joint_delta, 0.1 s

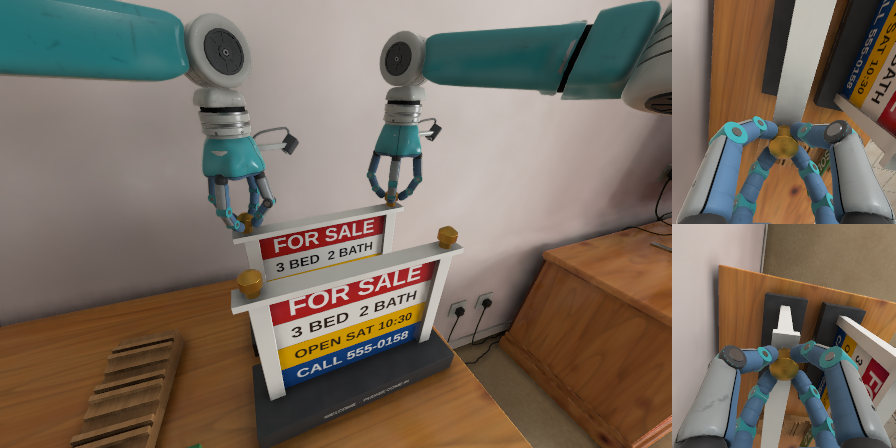R joints 68 33 -55 62 72 -93 -116, 576 -214 268, 0 1 -100, -89 45 1, 22, tips 0 -17 123, 17 0 123, 0 19 123, -18 0 123. L joints 77 20 -68 64 78 -89 125, 526 55 264, 0 1 -100, -38 -92 0, 21, tips 0 17 122, 17 0 122, 0 -18 122, -17 0 122. Torso joints 580. Base. Head -12 29. Camera 166 -18 441, 86 -18 -48, -20 -98 0

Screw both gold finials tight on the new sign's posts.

R494495514500484490768484t500512494i483500491m500482491r516500492 L512506478503520514229485t500490495i483500492m500515492r517500491 B500500500
